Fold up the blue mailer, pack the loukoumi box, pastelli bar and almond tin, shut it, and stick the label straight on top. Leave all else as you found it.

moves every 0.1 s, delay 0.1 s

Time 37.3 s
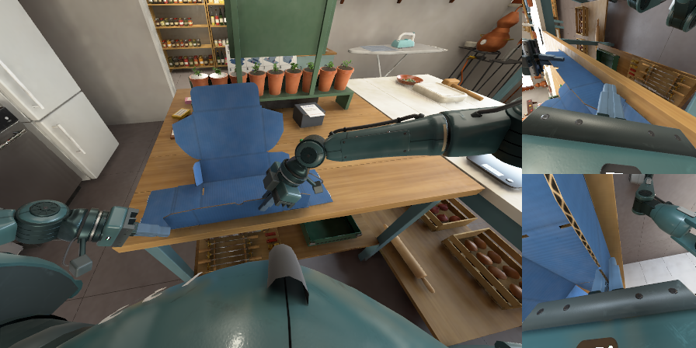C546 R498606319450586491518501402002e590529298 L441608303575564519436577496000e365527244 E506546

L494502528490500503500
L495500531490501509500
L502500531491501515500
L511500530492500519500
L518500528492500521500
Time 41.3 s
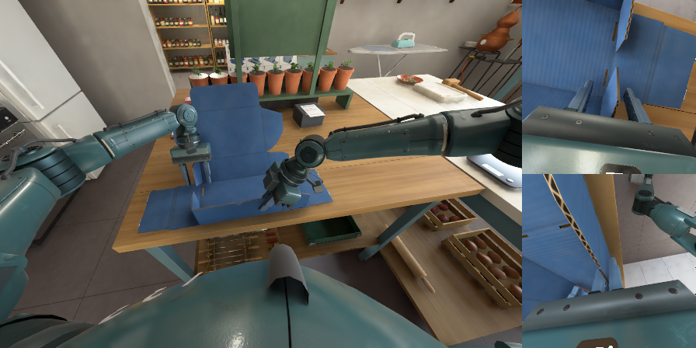C546 R498606319450586491518500402002e590529298 L446612345507592462402500482055e401556304 E506546

L502503486
L503502484
L503503483
L503503483
L503504483499500500497
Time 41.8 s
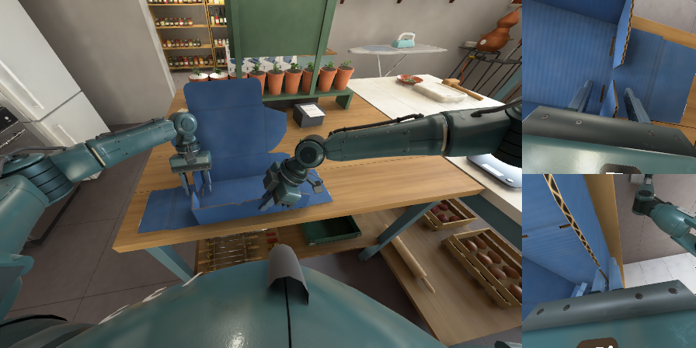C546 R498606320450586491518501402002e589529298 L448613337507593463402500482055e396557300 E506546

L503505484
L504505483
L504505483498501500493
L505506485498501500460e497500497
R500500500500499497500 L503506490497500500460
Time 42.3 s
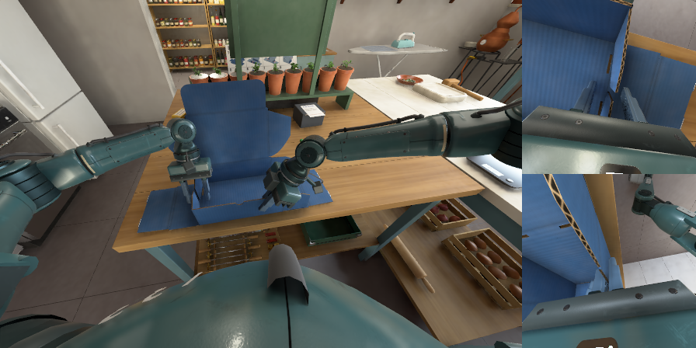C546 R498607319450586491518500402002e590529298 L450614330507593464402500482036e393557298 E506546

L502505494497500500464
hold
L501505497
hold
hold
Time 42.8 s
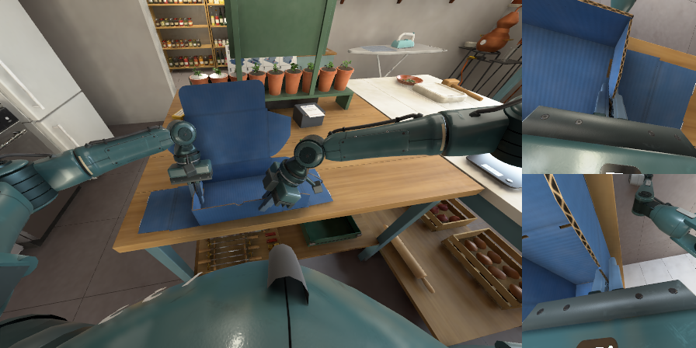C546 R498607319451587491518500402002e589529298 L450614330508593464402501481003e392557297 E506546

hold
R500501500500500500510
hold
hold
R500500501
R500500501499500499512
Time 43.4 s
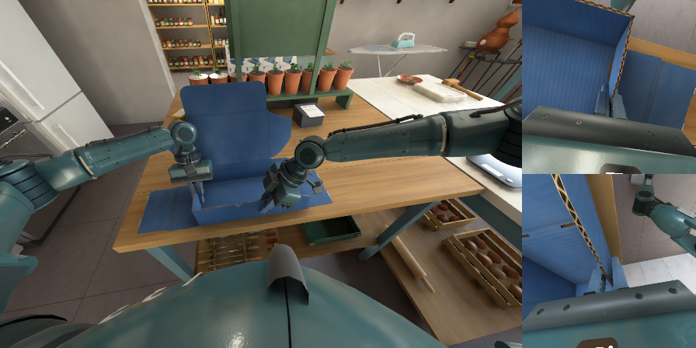C546 R498607319450586491518501402012e589529298 L450614330507593464402500482003e392557298 E506546

hold
R500500500500500500500
hold
R502497501
R511481502500501500500
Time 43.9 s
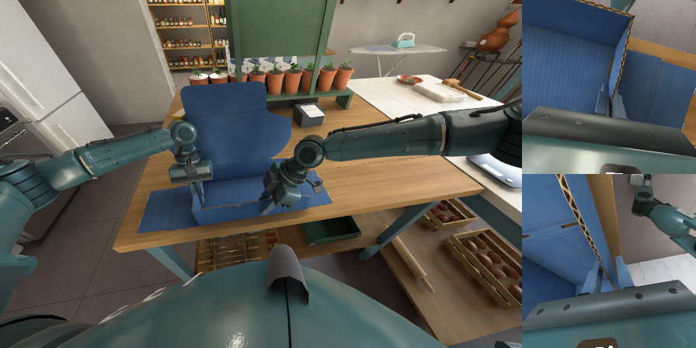C546 R498607319451587491518500402024e589529298 L450614330507593464402500482003e392557298 E506546

R521466503499503500500
R523468501495508500497e522483484
R520479498490515500500e519487485
R516490496486522501495e516493487
R515497495483526501494e515496488
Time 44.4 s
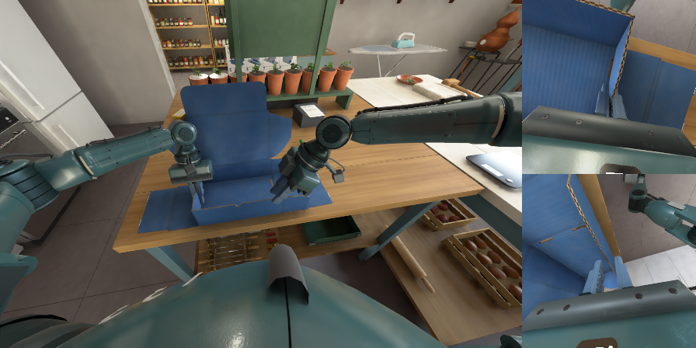C546 R509593319449586491500490400019e601522290 L450614330506593464402500482003e393557298 E506546

R514499494482528501500e514496488
R513500494482528501497e515497487
R513500493482528501500e513496487
R514499494482528501497e513494486
R514499494482528501500e512494486
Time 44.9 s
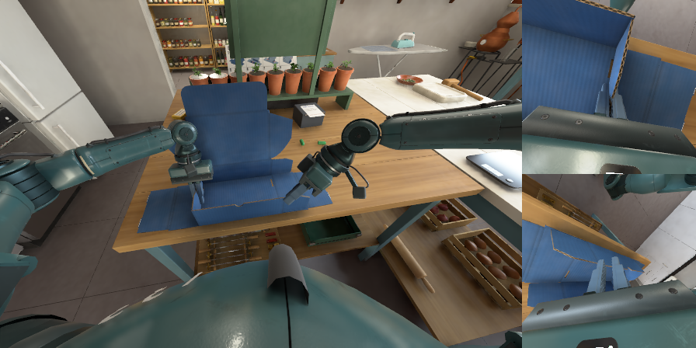C546 R516592316442581492451458423009e608519282 L450614329506593464402500482003e392557298 E506546

R514500494482528501500e513498485
R513503495483526500500e516506485
R512506497484523501497e513509488
R510515500488518502500e509511493
R508524503492511502495
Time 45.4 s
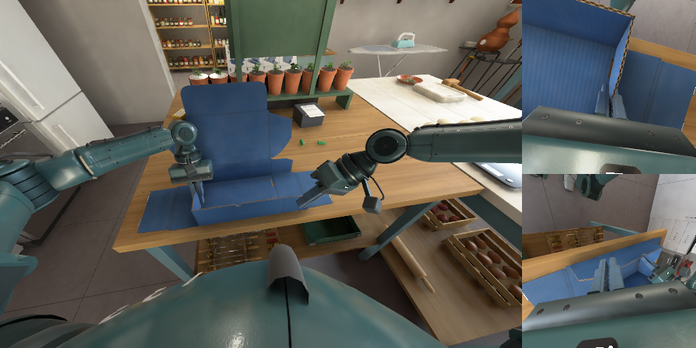C546 R524594313437578496426439471002e615522276 L450614330506593464402500483003e393557298 E506546

R505531506496505502500
R504532511498501502500
R504521522496500499500
R504509531493500495500
R496501534493500490500
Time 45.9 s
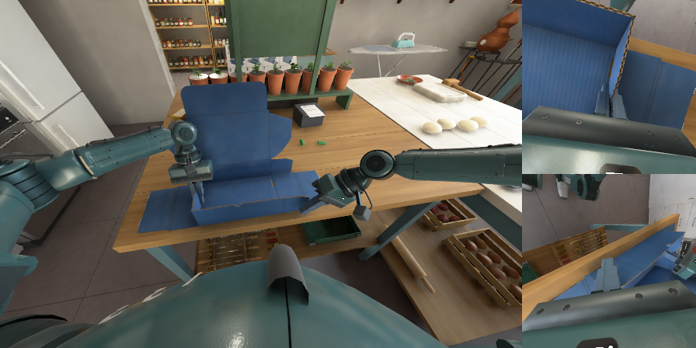C546 R527608321437577493425436483000e612531282 L450614329506593464402500482003e392557298 E506546

R487500533495500486500e462492533
R478500529497500482500
R472500522498500480500
R468500512498499480500
R465500503497499481500
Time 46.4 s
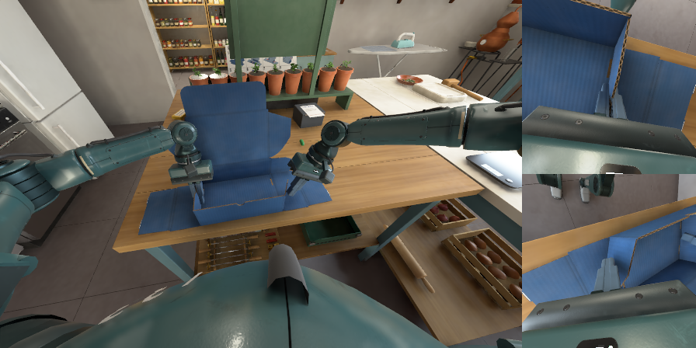C546 R517608335463592486409461487000e585524299 L450614329507593464402500482003e392557298 E506546

R466500493495498482500e441488515
R469500483493497483500e446491509
R476500473494498485500e459492504
R484501469496498488500e475495501
R492501480497498494500
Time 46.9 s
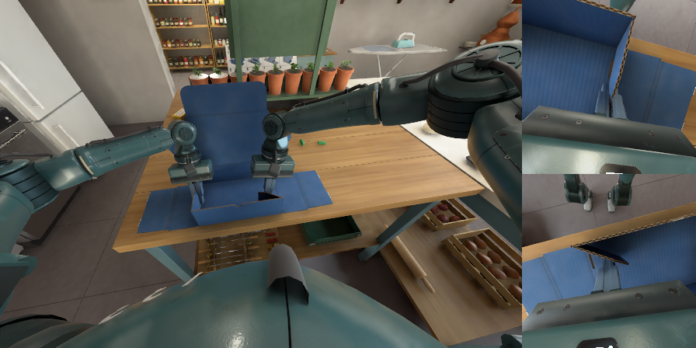C546 R501608326494597475402490485000e560520304 L450614329507593464402500483003e393557298 E506546

R499500497499500500500
R510500518503502508500
R522501533506503515500
R534501530507503520500
R540500520508502523500
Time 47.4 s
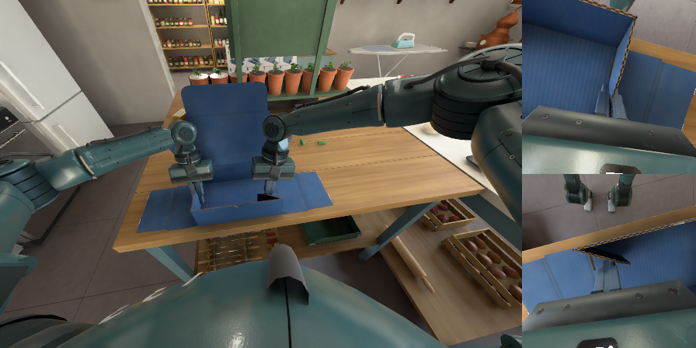C546 R507608332482596480403479487000e575523302 L450614329506593463402500483003e393557298 E506546

R541499519509501520500
R539499525510501515500
R534499534512500511500
R530499541513500508500e516514492
R520499546511500505500e500512501
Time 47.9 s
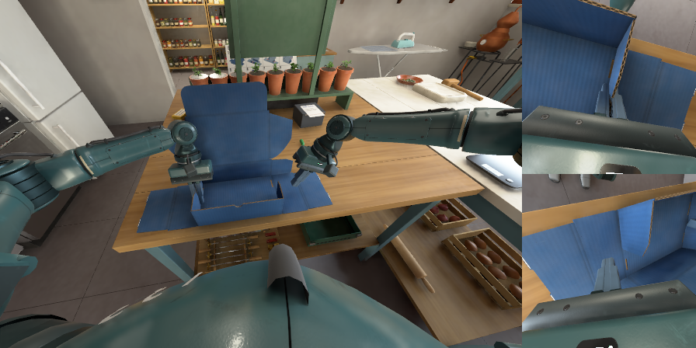C546 R528607347453588499414454480000e599533293 L450614329506593464402500482003e392557298 E506546

R509499549508500504500e486516510
R497501547505500504500e473519517
R487502542503500504500
R474504526500498508500
R468506506498497512500
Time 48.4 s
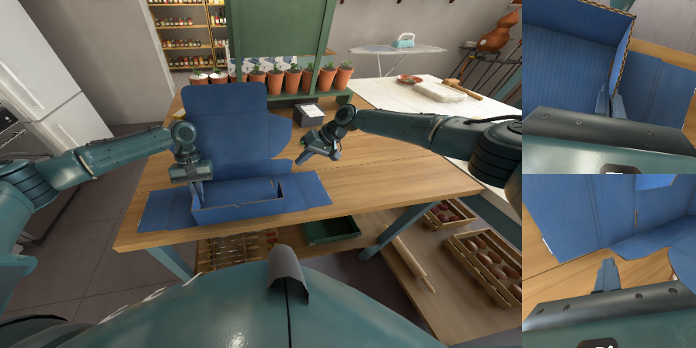C546 R528607371445583508418448474000e585543300 L450614329506593464402500482003e392557298 E506546

R480505486499498510500
R496502474500500505500
R499501466500500501500e532489485
R493500464500500497500
R483500467501502490500
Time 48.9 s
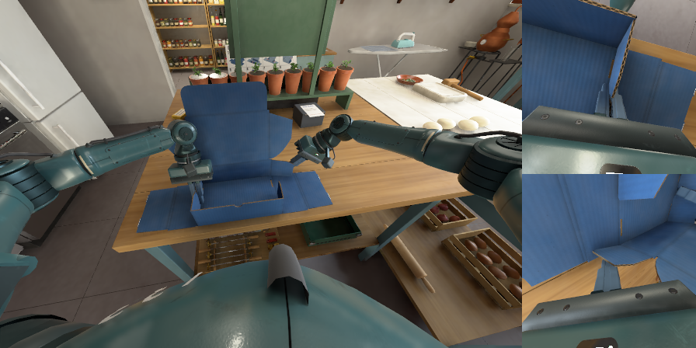C546 R521609360436577506425439473000e595542295 L450614329506593464402500482003e392557298 E506546

R476501473502504484500
R470501480505504482500
R468501488507505481500e452451515
R467501498509506481500e441459514
R467500507510506481500e440477511
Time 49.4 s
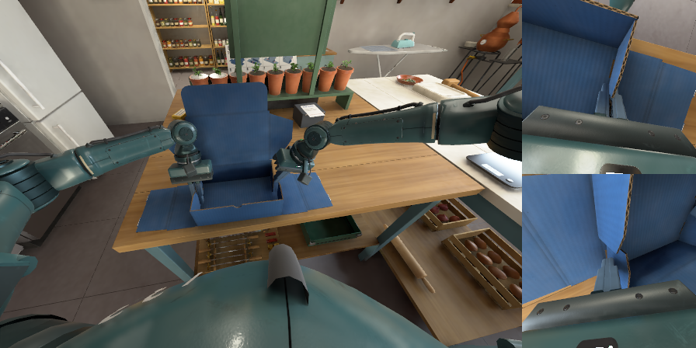C546 R507609349463591518408468475000e576519301 L450614329506593463401500483003e392557298 E506546

R469500517509505484500e447496509
R473500523507504489500
R484500516504503494500
R497500504501501499500
R515500490496498507500
